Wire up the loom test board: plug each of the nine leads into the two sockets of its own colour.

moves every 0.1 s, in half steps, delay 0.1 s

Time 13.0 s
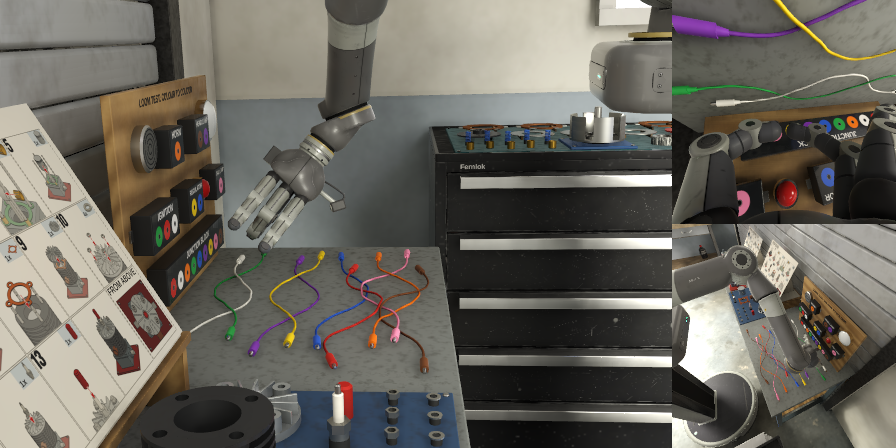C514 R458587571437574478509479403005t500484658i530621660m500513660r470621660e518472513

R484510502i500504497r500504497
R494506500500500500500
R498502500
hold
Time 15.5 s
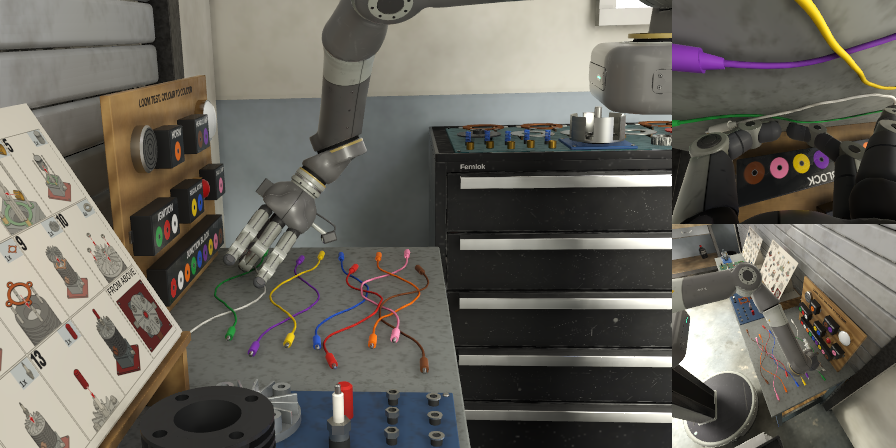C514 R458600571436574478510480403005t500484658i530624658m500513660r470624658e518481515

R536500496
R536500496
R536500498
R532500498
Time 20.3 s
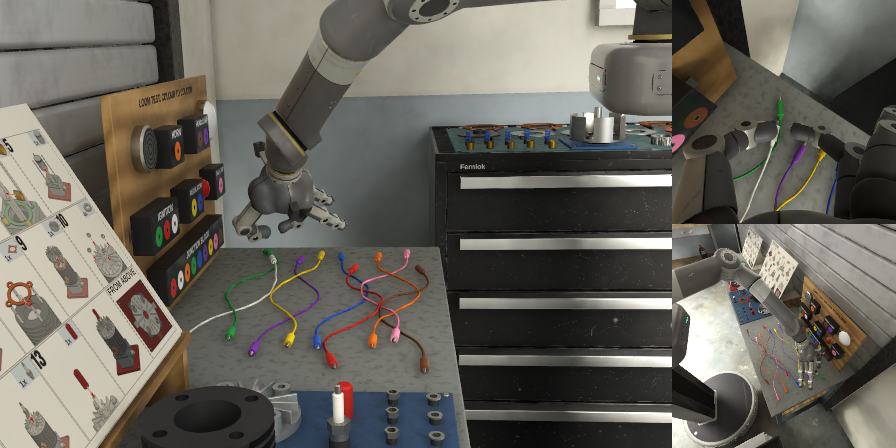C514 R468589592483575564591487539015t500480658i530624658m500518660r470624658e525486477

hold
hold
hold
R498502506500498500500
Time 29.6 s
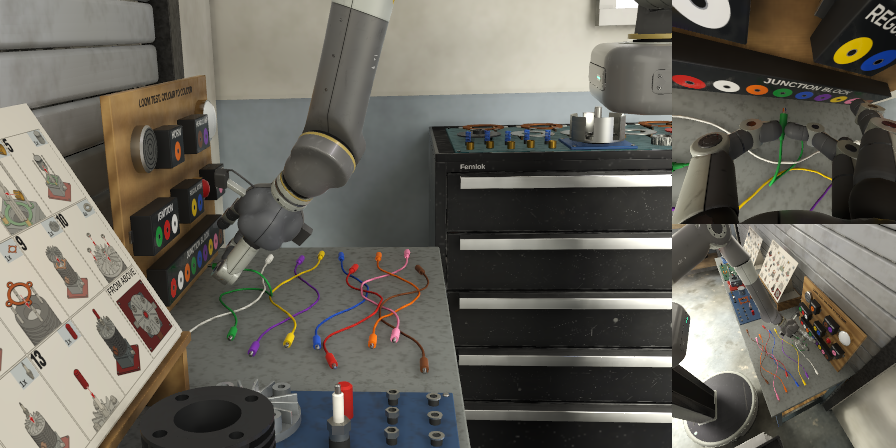C514 R452587536438569538518466592002t500485659i530595676m500511661r470594676e528451481

hold
hold
R494500498
R486498496
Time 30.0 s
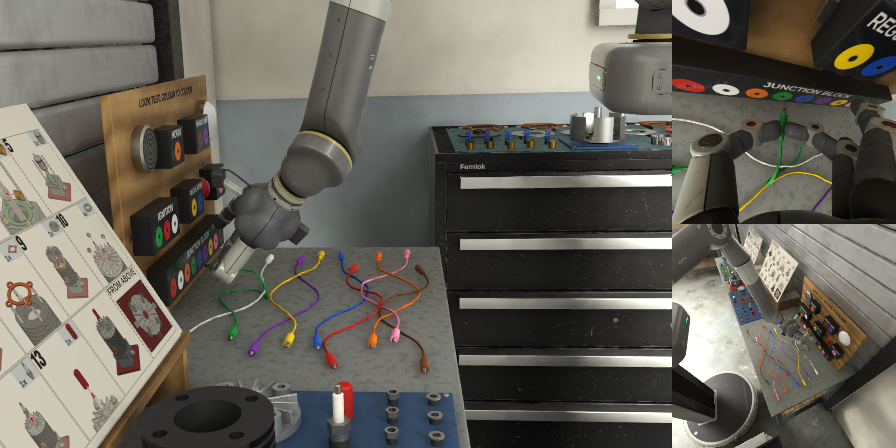C514 R452587536438569537518466592002t500485659i530595676m500511661r470594676e528451482

R482498498
R484500502
R486500502
R490500502
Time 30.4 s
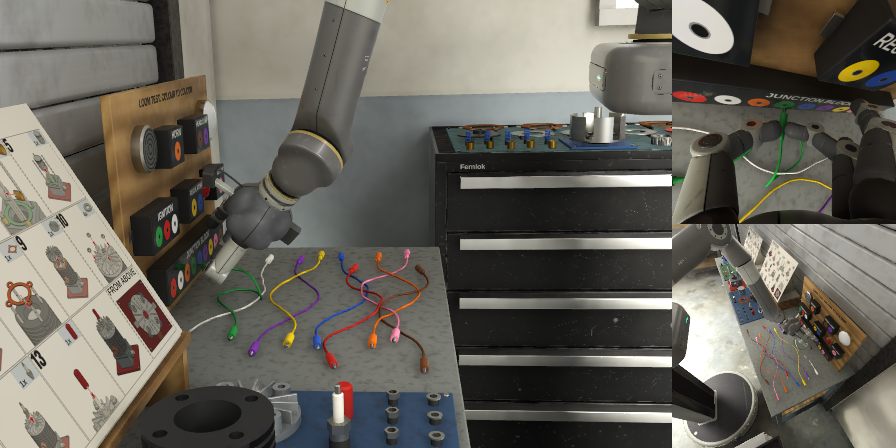C514 R448587536438569537518466592002t500485659i530595676m500511661r470594676e528452481

R492500500
R492498500
R490498500
R490498500
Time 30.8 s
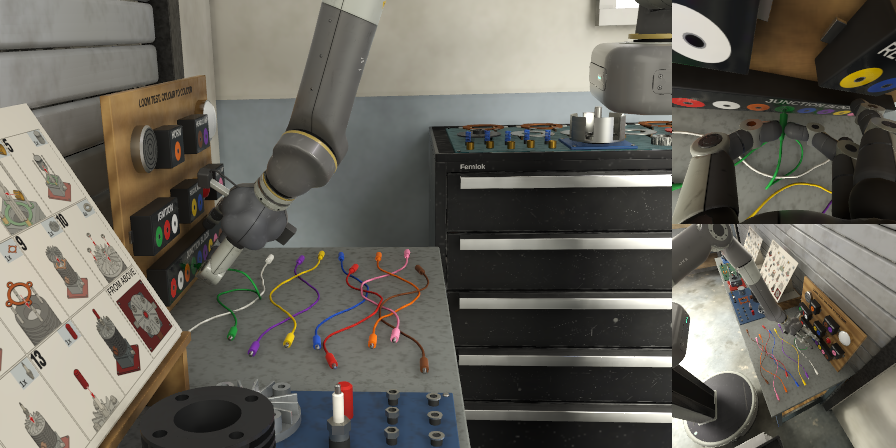C514 R447587536438569537518466592003t500485659i530595676m500511661r470594676e528453481

R490498502
hold
R490498502
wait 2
R496498500
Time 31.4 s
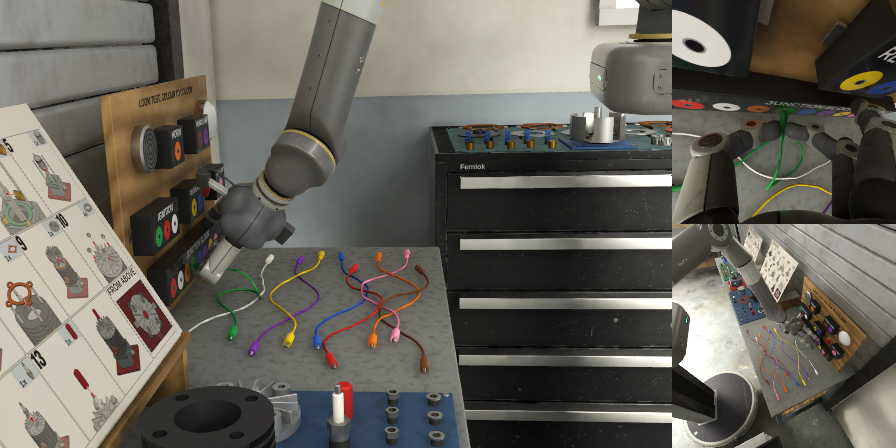C514 R447587536438569537518466592003t500485659i530595676m500511661r470594676e528453482

R500500500
R502500500
R504500498
R500500500
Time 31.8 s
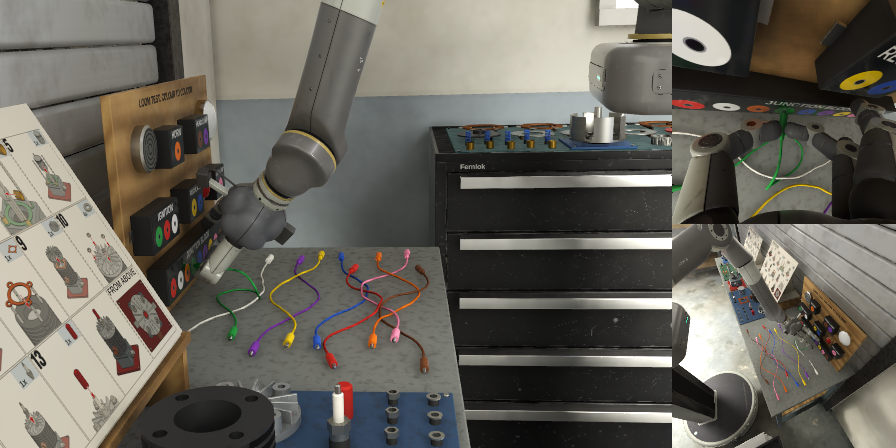C514 R447587536438569537518466592002t500485659i530595676m500511661r470594676e527452482

R498500500
R494498500
hold
R492498502
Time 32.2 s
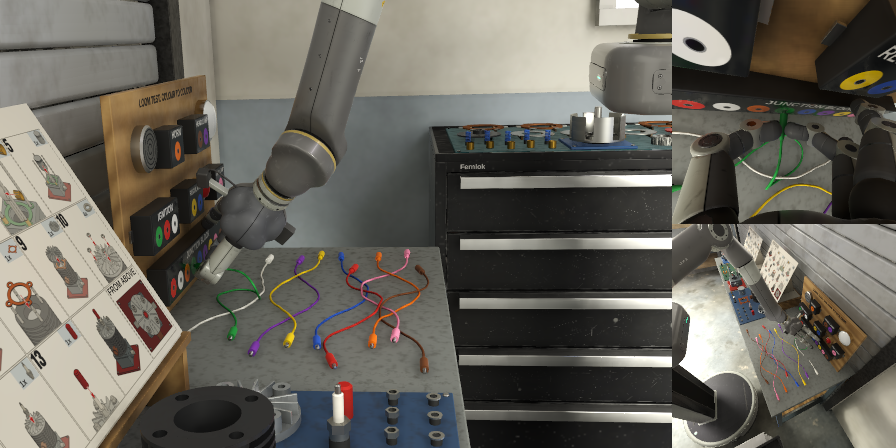C514 R447587536438569537518466592002t500485659i530595676m500511661r470594676e528453482

R490498502
hold
hold
R496498502
R500500500
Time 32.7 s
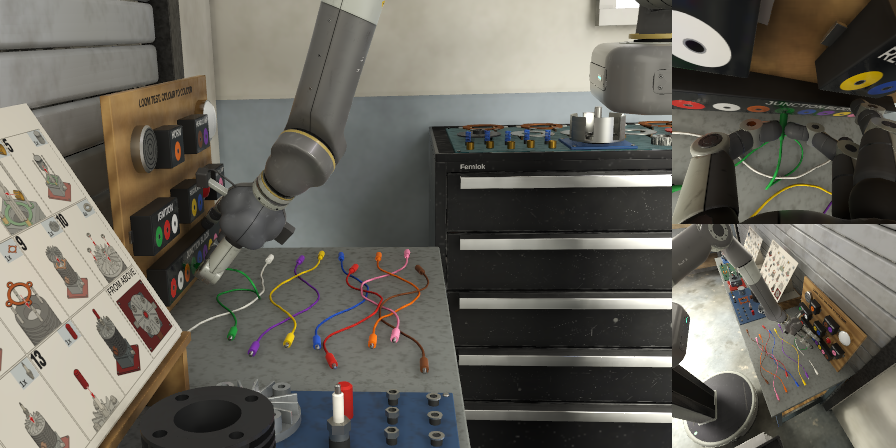C514 R447587536438569537518466592002t500485659i530595676m500511661r470594676e528452482

R502500500
R504500498
R500500500
R498500500
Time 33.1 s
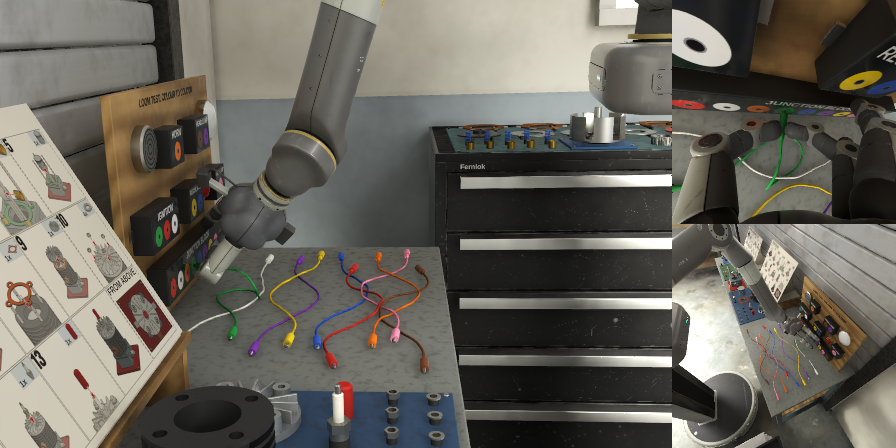C514 R447587536438569537518466592002t500485659i530595676m500511661r470594676e527452482

R494498500
hold
R492498502
R490498502
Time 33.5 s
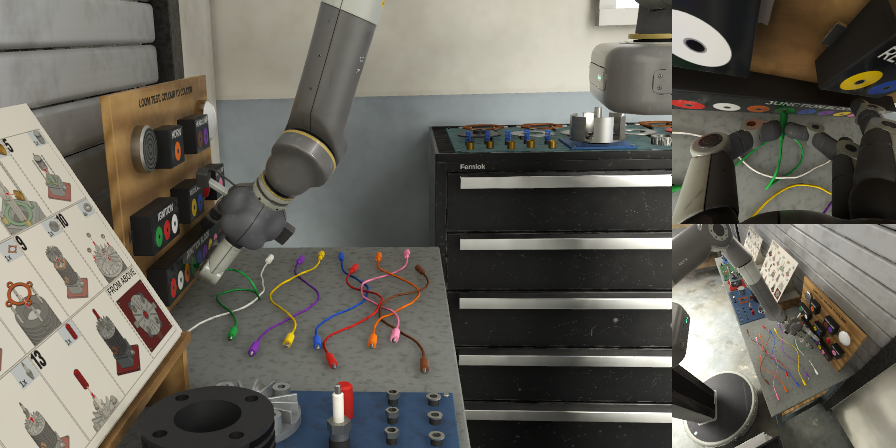C514 R447587536438569537518466592002t500485659i530595676m500511661r470594676e527453482

hold
hold
R490498504
hold
R488496504
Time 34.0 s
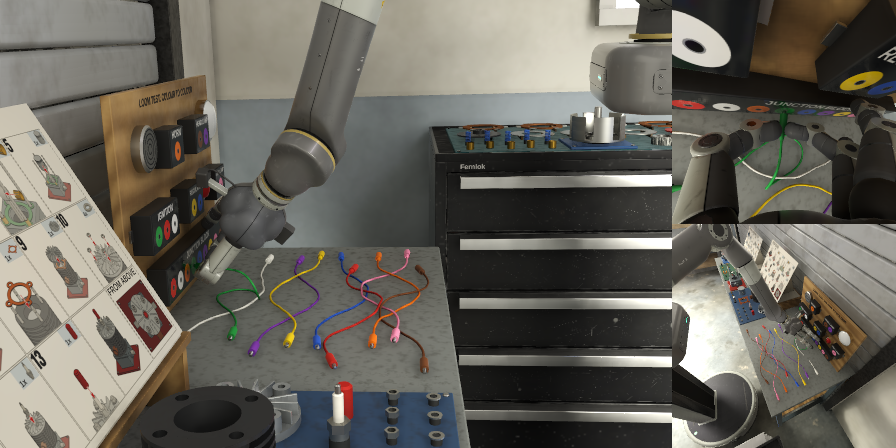C514 R447587536438569537518466592002t500485659i530595676m500511661r470594676e527453482

hold
hold
R494498502
R498500502t500518487m500471479
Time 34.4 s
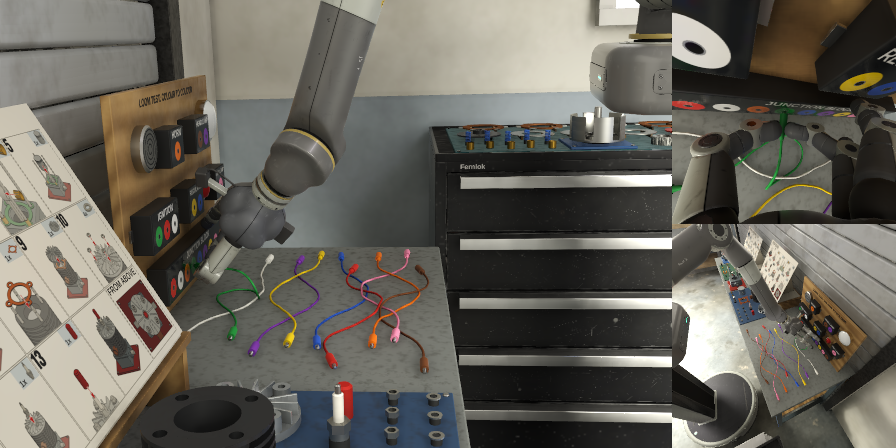C514 R447587536438569537518466592002t500485659i530595676m500511661r470594676e527452482

R498500500t500507496m500489494
Rt500499500m500501500
Rt500498500m500502500
Rt500496500m500504500
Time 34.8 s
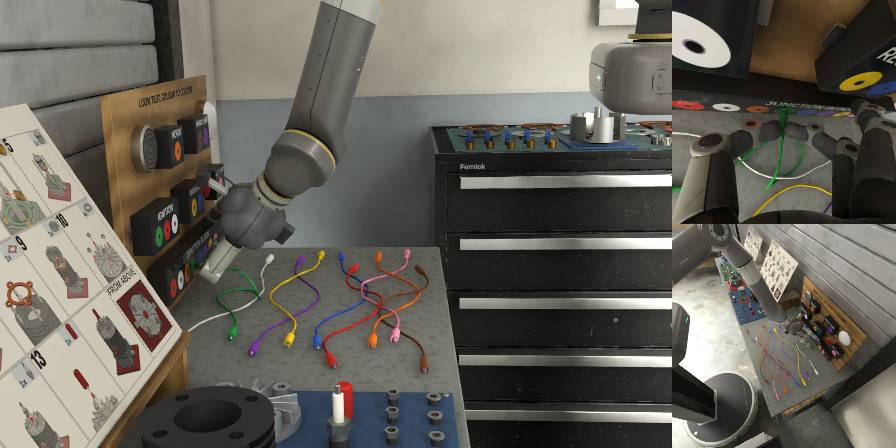C514 R446587536438569537518466592003t500485659i530595676m500511661r470594676e527452482

Rt500495500m500505500
Rt500495500i500514493m500506500r500513493
Rt500497499i500520489m500504499r500517491
Rt500499499i500517490r500522488
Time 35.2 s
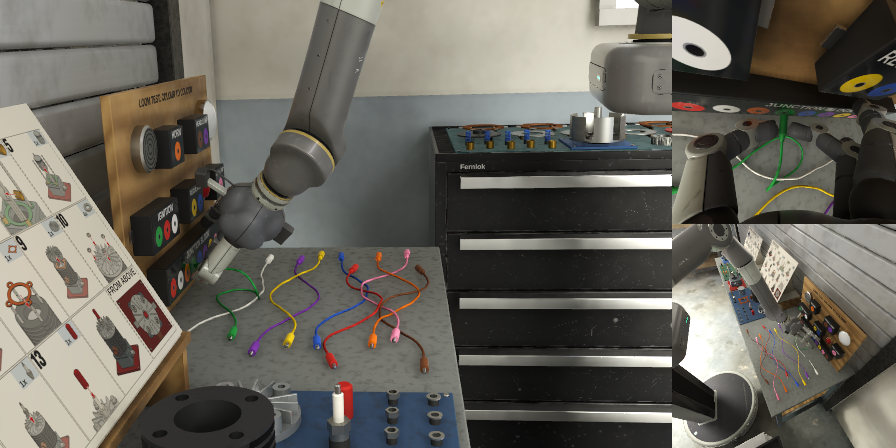C514 R446587536438569537518466592014t500480659i530606671m500517661r470603671e527453482

Ri500515489r500515491
R500502502500502502500i500512491r500512491
R502508504506504508500r500508493
R500514504514506512500t500505500i500506495m500496500r500507494
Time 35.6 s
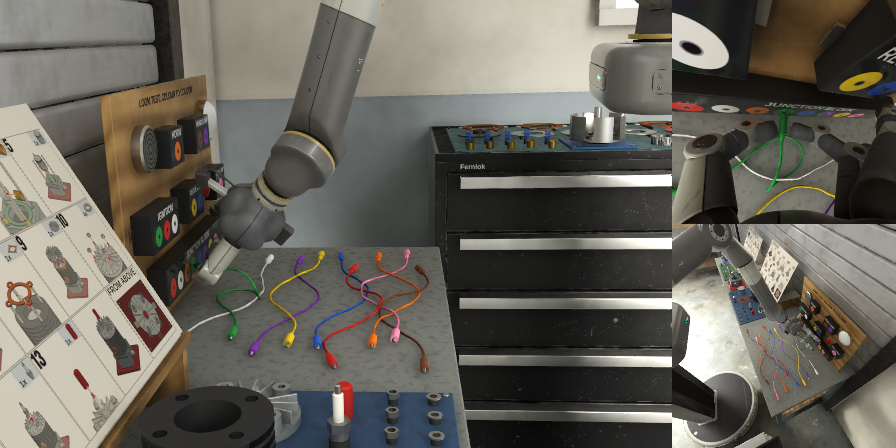C514 R446588537437567539520465592015t500480658i530623659m500518660r470621660e528455480

R498516504516506514500i500502498m500495500e515568430
R496512502514504512500t500505500m500495500
Rt500504500m500495500
R498500502t500506496i500497503m500487493r500497503
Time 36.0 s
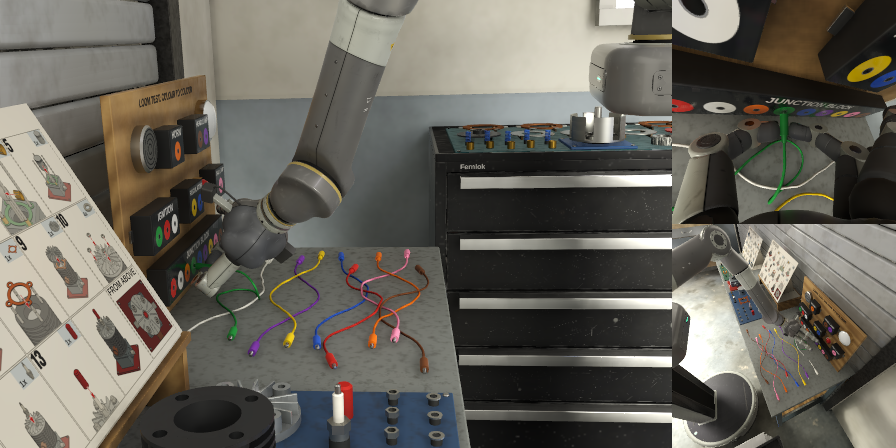C514 R446590537433558547525459588007t500484658i530625657m500515661r470625657e530466469

R498500502502500502500t500514490i500493506m500475482r500493506
Rt500521484m500466472r500493506
R500500500500500500500t500520486i500492506m500468474r500492506
Rt500520487i500492506m500467475r500492506
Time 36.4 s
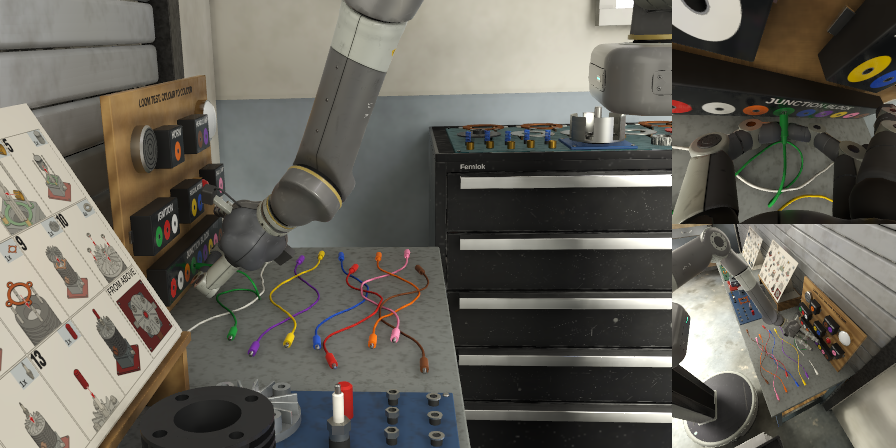C514 R445590537433557547526459587003t500486656i530618663m500512658r470618663e530467469

R502498500500500498500i500492506r500492506
R502496502500500490500i500492505r500492505
R500492504498500482500i500492505r500492505
R496492504498500486500i500492505r500492505
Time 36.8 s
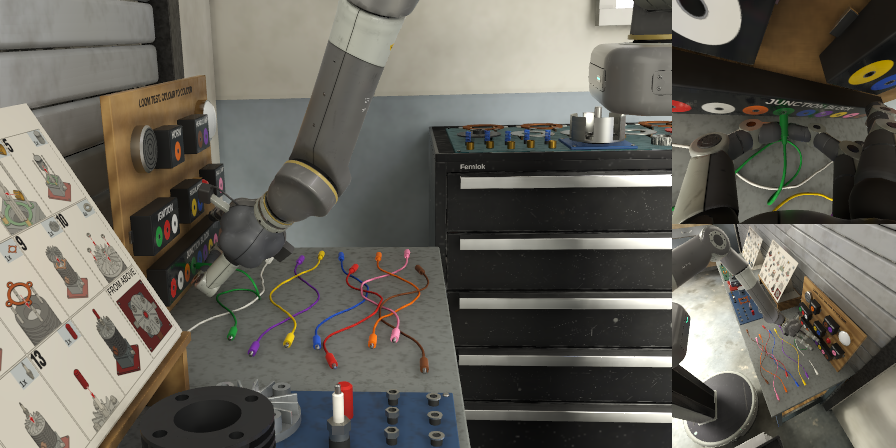C514 R446590538437563547523457588003t500486656i530608670m500512659r470608670e530464469

R490496504i500492505r500492505
R486496504i500492504r500492504
R482496504
R478496506
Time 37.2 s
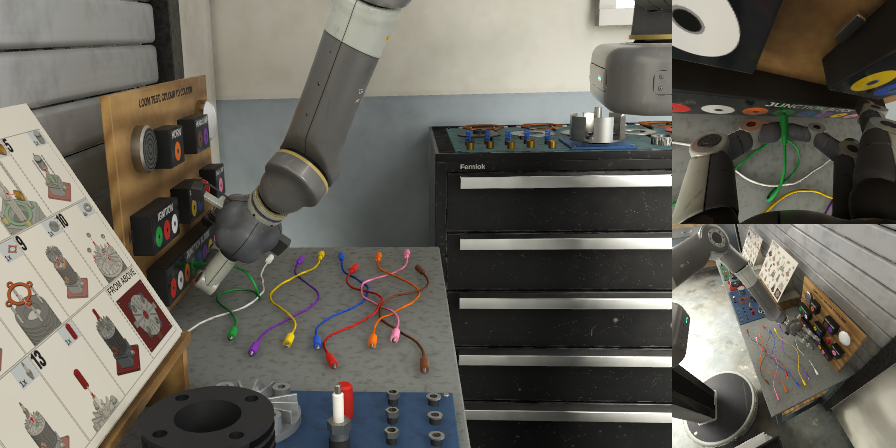C514 R445590538439564546521457588003t500486656i530598675m500512658r470599675e530464469

R476496506i500496502r500496502
R476494504
R472492504
hold
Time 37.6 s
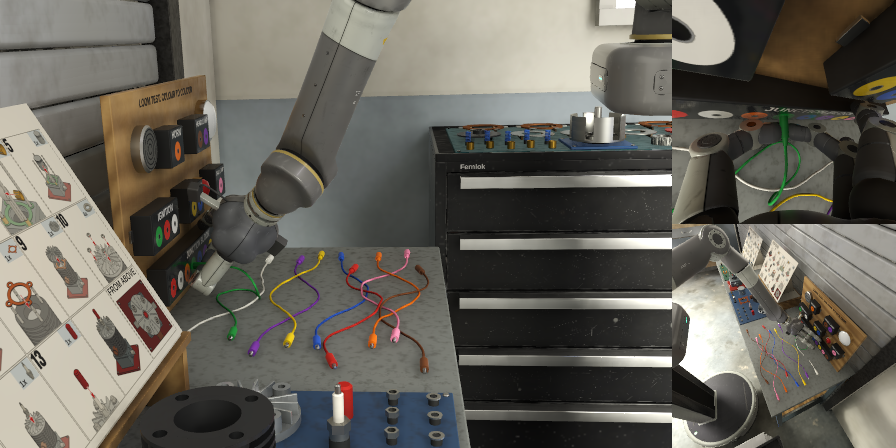C514 R444590538439565546521457588003t500486655i530595676m500513658r470595676e530465470

hold
R484492502
R496492500
R500492500
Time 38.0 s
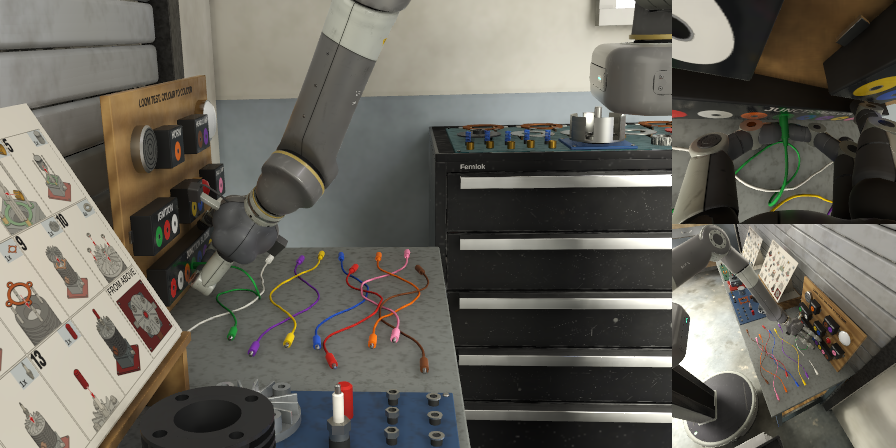C514 R444590538439564546521457588003t500486655i530595676m500512658r470595677e530464470

R502494500
R502494500
hold
hold
R500500500500500500500
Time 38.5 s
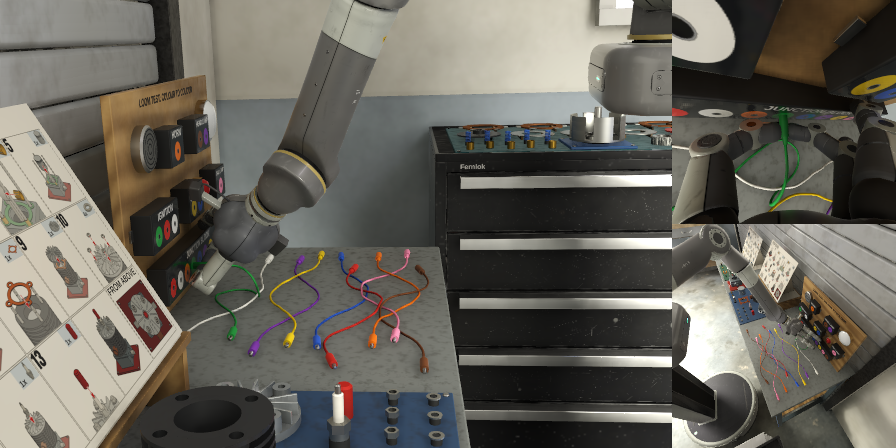C514 R444590538439564546521457588003t500486656i530595677m500512659r470595677e530464470

hold
R502498500
hold
Rt500513493m500478487
Rt500502499m500495498
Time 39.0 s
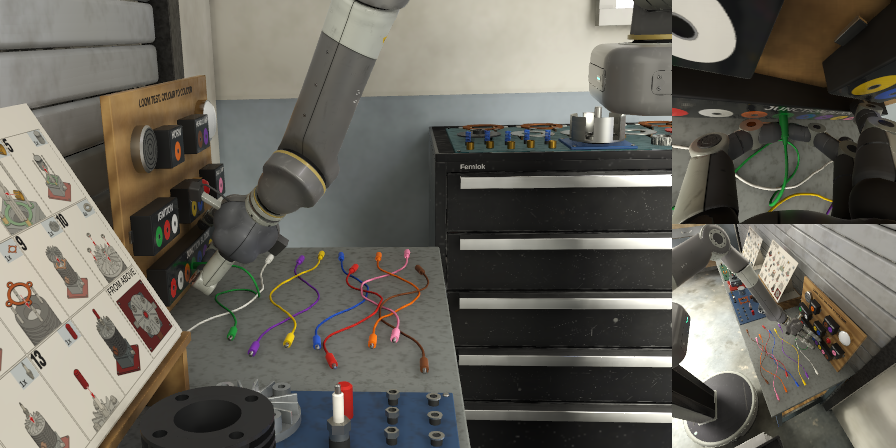C514 R444590538439564546521457588003t500486656i530595677m500512659r470595677e530464470

Rt500499500m500500501
Rt500498499m500501499
Rt500497499m500502499
hold
Rm500501499
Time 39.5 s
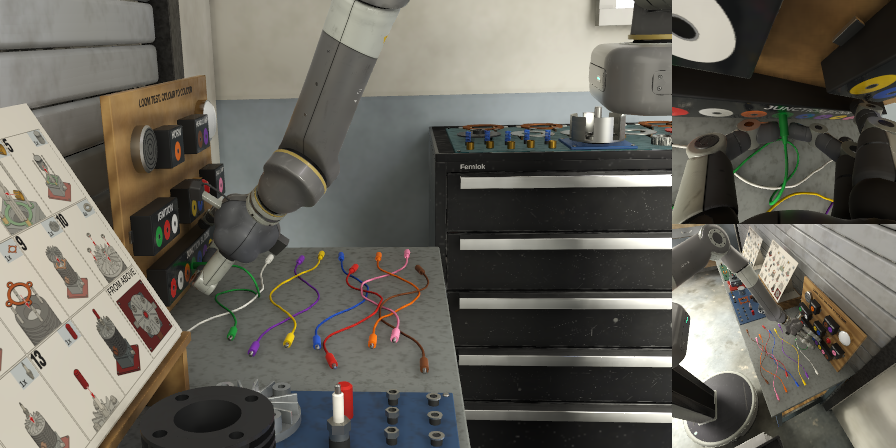C514 R445589538439564547521457588010t500482655i530595677m500516659r470595677e530464470

Rt500499500
Rt500501500
R500498500
R502496500
hold
R504498498
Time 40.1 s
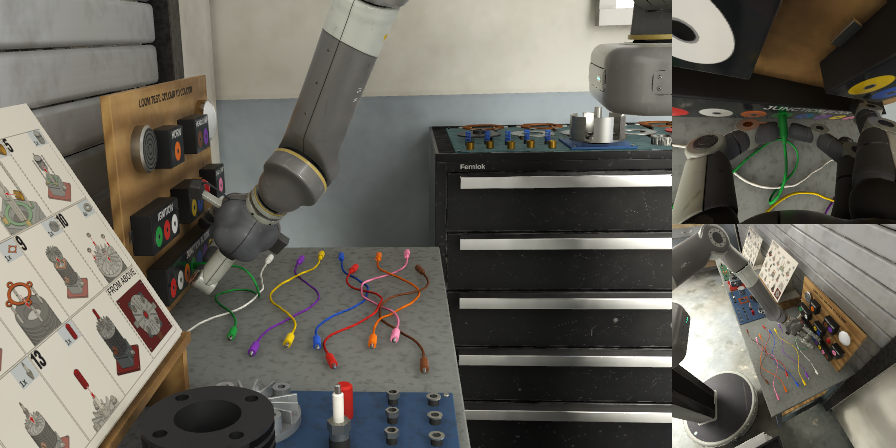C514 R445589538439564546521457588010t500482656i530595677m500516659r470595677e530463470

R508492496
R516482492
R526470486
R534466484504490496500t500498501i500511494m500502501r500511494
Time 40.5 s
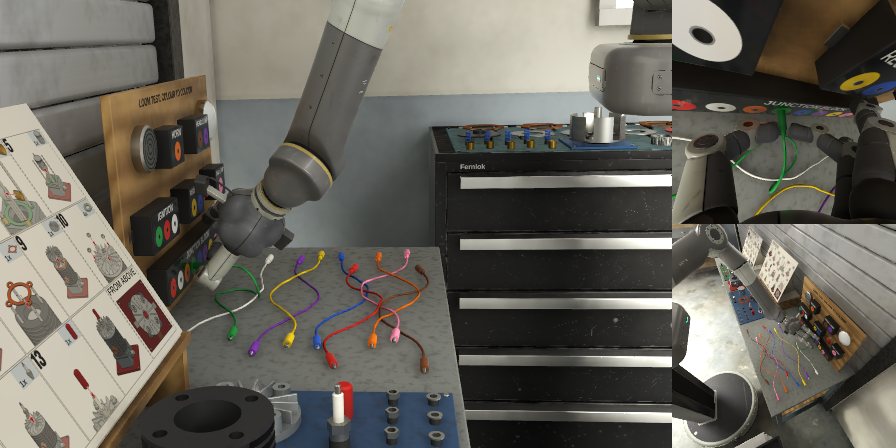C514 R448585536439564546521457588010t500483656i530595677m500516659r470595677e532458468

R542472487512470488500i500517491r500517491
R544480493520452482500t500497502i500519489m500503501r500517490
R546486495524438480500i500516489r500516489
R548488493528430478500i500512491r500513490
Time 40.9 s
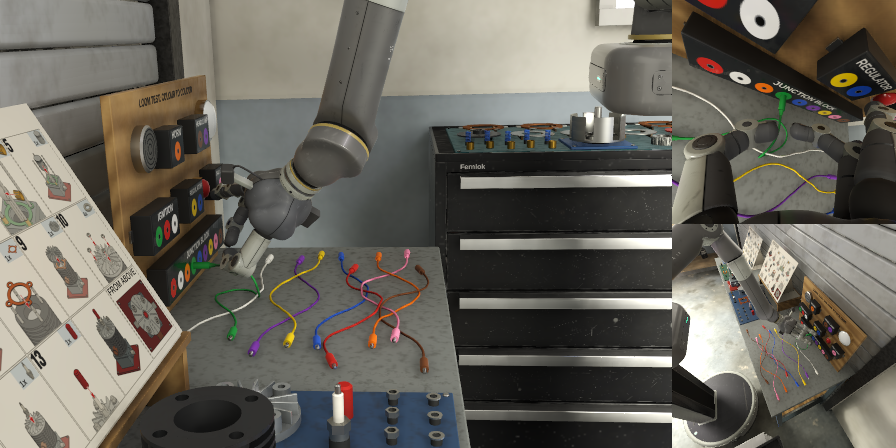C514 R458580533433566534487444582014t500480657i530614666m500518660r470612667e532446475

R546490493530428480500i500510492r500511491e498472536
R542492495532426484500i500507494r500507494e496486524
R540494495534426486500e496498514
R538494496536426490500r500502498e496504502
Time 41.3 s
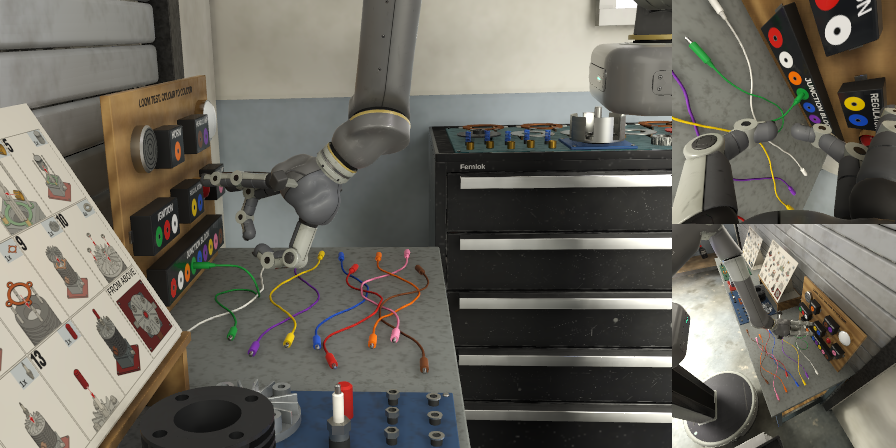C514 R467578531429569512442432545016t500480657i530623658m500519660r470623658e532442480

R538494494536426492500
R534494490534426496500
R530496488532426498500e490522500
R524498484530426498500e490528498
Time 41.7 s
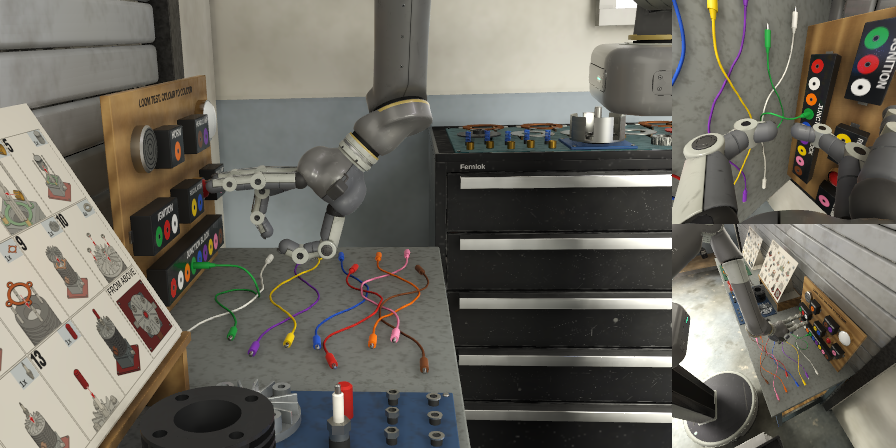C514 R475577528430571491430430487016t500480658i530624657m500519660r470624657e531446480

R516500476526426500500e490528498
R506500474520428500500e488530506
R498502474512430500500e484528516
R492504476506432498500e480530526
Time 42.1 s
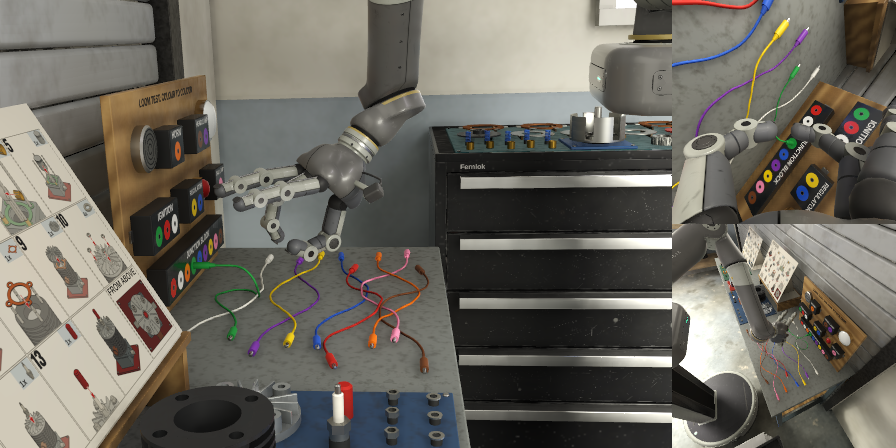C514 R478577522442574467451435442016t500480658i530624657m500519660r470624657e528452480

R488506476504432500500e480534528
R484506476504430504500e480538528
R480506476504430508500e482540526
R478508474504430512500e484542522
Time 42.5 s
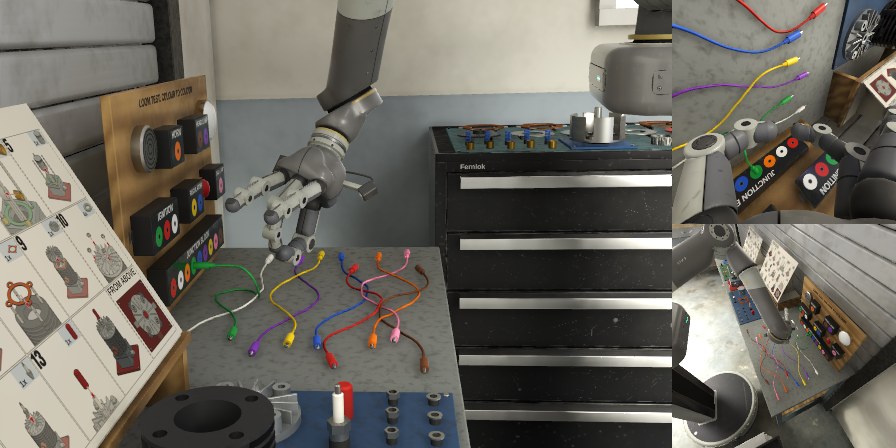C514 R475578516465575444490438422016t500480658i530624657m500519660r470624657e524460485

R476510472504428516500e484544526
R474508470504428522500e486544522
R472508470504428530500e490546512
R472510468506428538500e496542498
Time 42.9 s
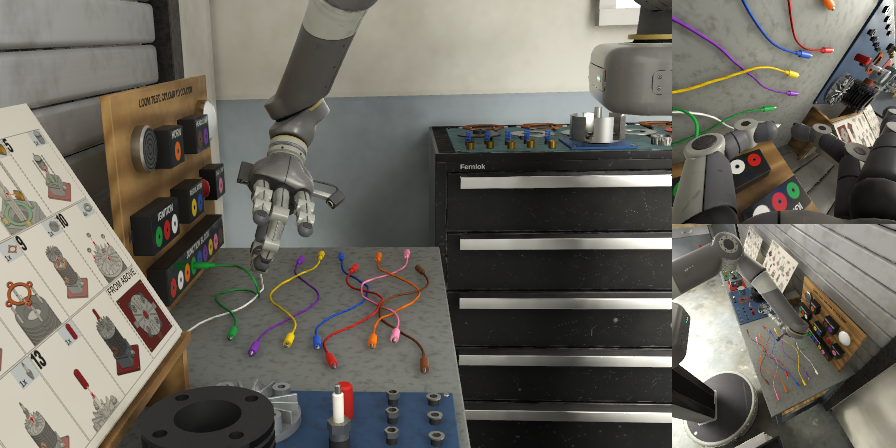C514 R470580509487573433543444430016t500480658i530624657m500519660r470624657e522470489

R472510468507430546500e500540486
R472508468507434548500e504534478
R474508470505442546500e506532476
R476508472503452540500
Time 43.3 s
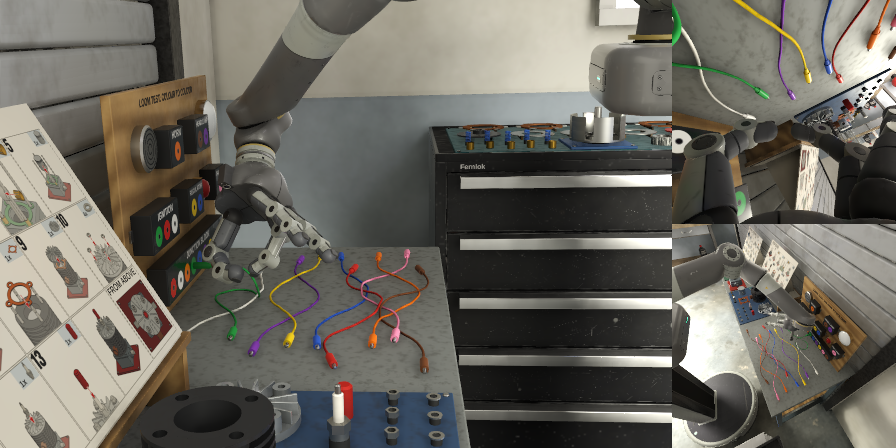C514 R464582502496574433588471462016t500480658i530624657m500519660r470624657e522478486

R478508476504462532500
R482506480502474522500
R488504484500486512500
R492504490500494504500
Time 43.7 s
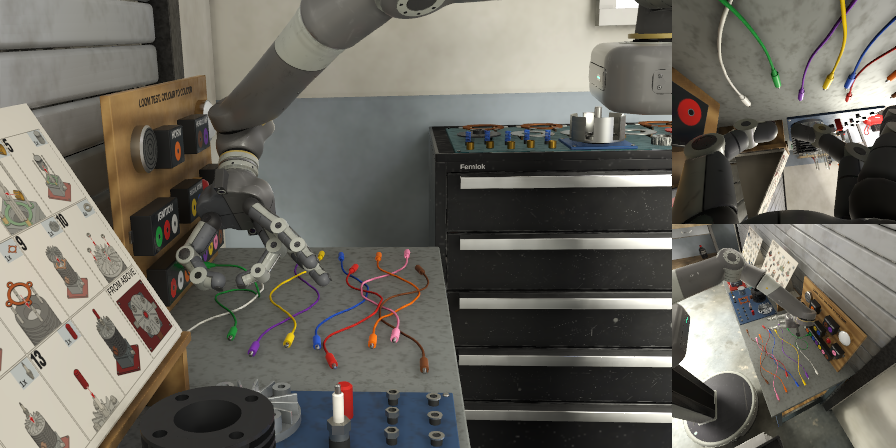C514 R460584497498575434598488483016t500480658i530624657m500519660r470624657e523482484

hold
R498500500500500500500
R500498500
hold
hold
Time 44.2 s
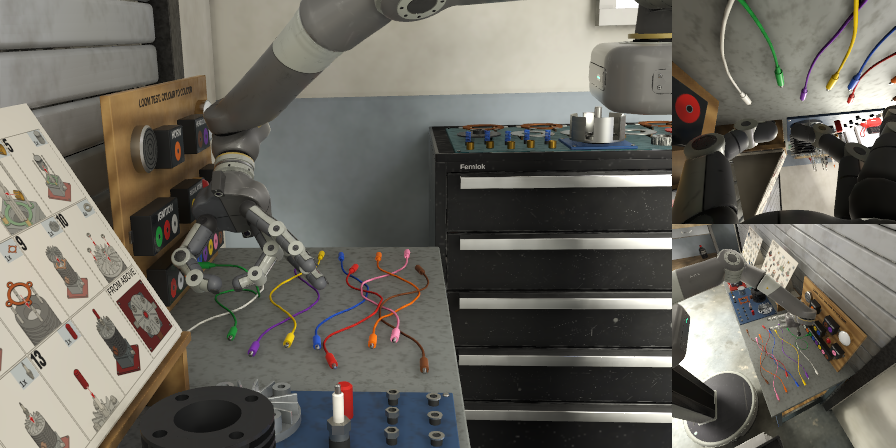C514 R460584497498575434598488484016t500480658i530624657m500519660r470624657e522482484

R500508502
R500518506
R502532510
R504542514
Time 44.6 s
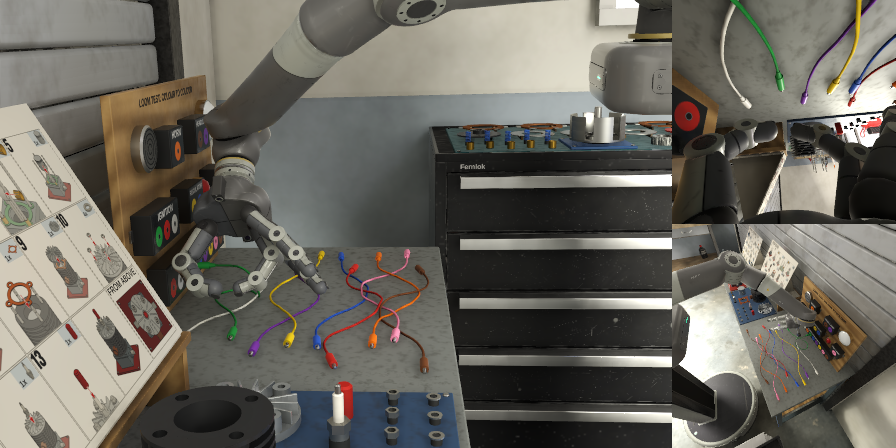C514 R460588498498575434598488484016t500480658i530624657m500519660r470624657e522485485

R504546512
R502542510
R502534506
R502526504
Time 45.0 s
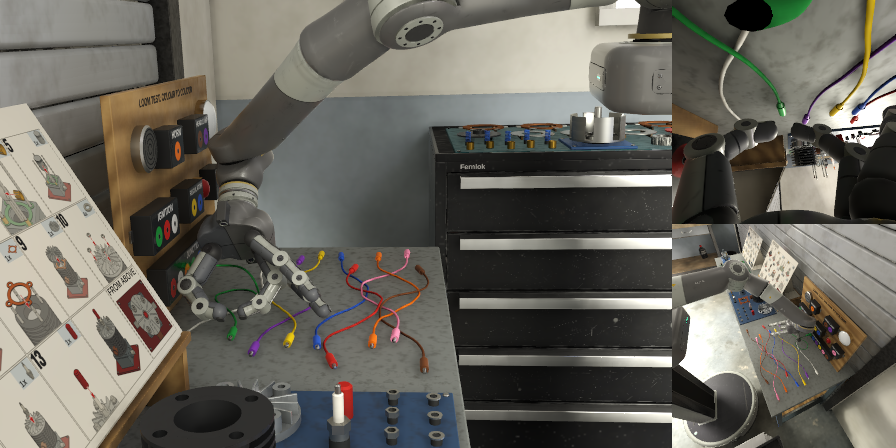C514 R460597500498575434598488484016t500480658i530624657m500519660r470624657e522492489

R500518500
R500512500t500504500m500496500
R500506500t500505500m500495500e502512496
R500502500
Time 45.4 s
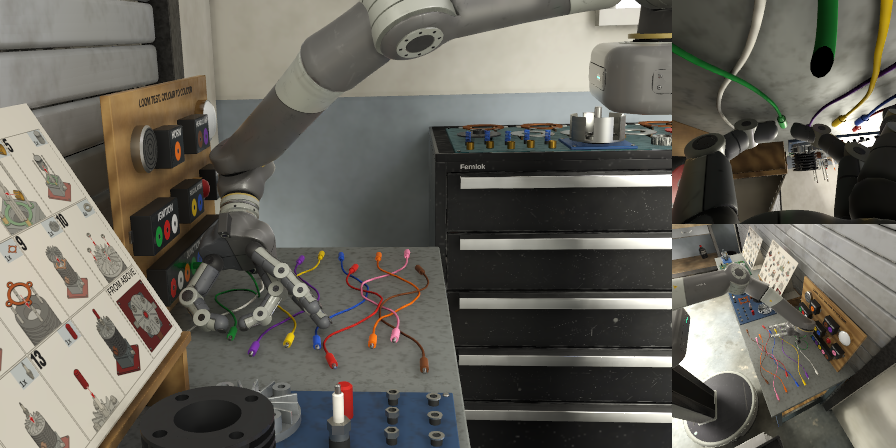C514 R460600500498575434598488483011t500482658i530624657m500516660r470624657e522494489

Rt500504500m500495500
R500500500t500503500m500495500
R500504500500498500500t500503500m500495500
R500506500t500499500m500499500
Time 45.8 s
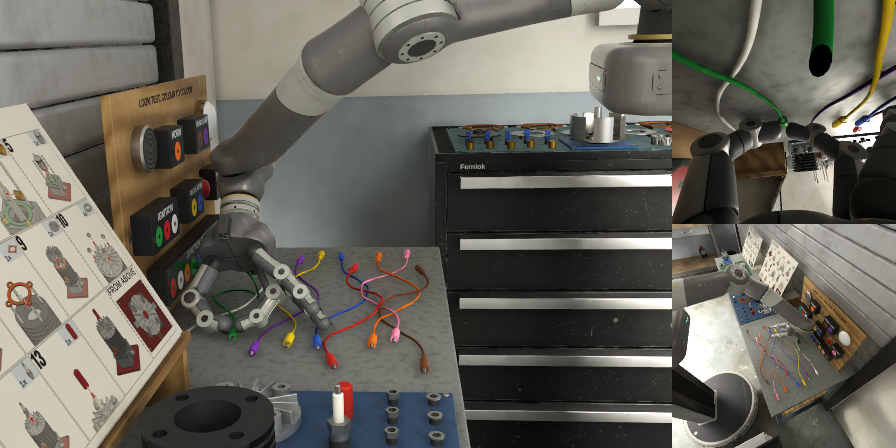C514 R460601500499575434598488484004t500485658i530624657m500512660r470624657e522495489

Rt500507495i500497503m500487492r500498502
R500502500t500515489i500493506m500474481r500495504
R500500500t500519487i500493506m500470477r500493506
R500496500t500518489i500492506m500472480r500492506
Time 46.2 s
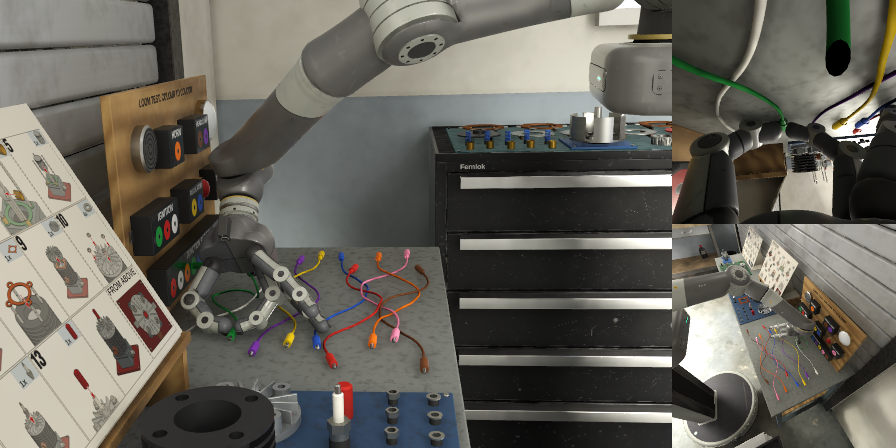C514 R460601500499575434598488484003t500485658i530621660m500512660r470620660e522495490

R500490500t500520487i500492506m500469476r500492506
R500484500t500522484i500492506m500465472r500492506
R500476500t500523483i500492505m500464470r500492505
R500472500i500492505m500463470r500492505
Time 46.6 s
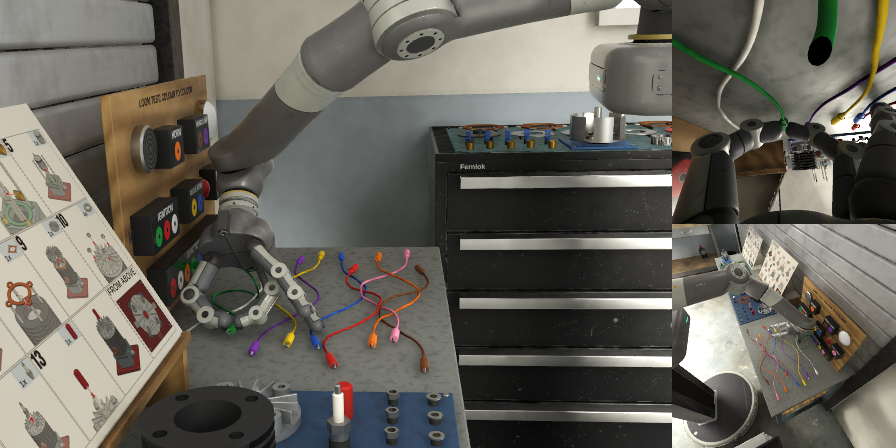C514 R460598500499575434598488484003t500486658i530612667m500512661r470611667e522493489

R500474500i500492505r500492505
R500480500i500492505r500492505
R500490502t500523483i500492505m500463469r500492504
R500496500i500492504m500463468r500492504
